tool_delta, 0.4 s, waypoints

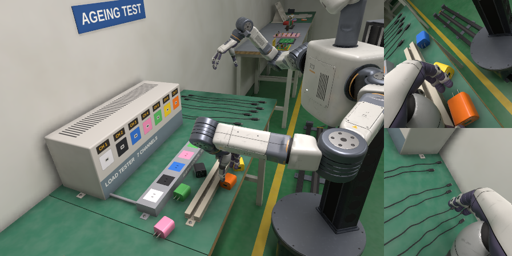R 154 397 1381, 0 100 0, -99 0 -16, 96, tips 15 -12 123, 21 106 124, 4 106 125, -13 107 122, -28 104 102. L 83 547 677, 0 100 0, -58 0 -82, 60, tips 15 -9 125, 24 -84 125, 6 -84 125, -10 -40 66, -21 -39 60. Base. Camera 608, -3 49 87, 100 7 0

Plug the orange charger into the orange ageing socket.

R500500500 L500500524500500500501t500500500i500500500m500500500r500500500l500500500 B500500500
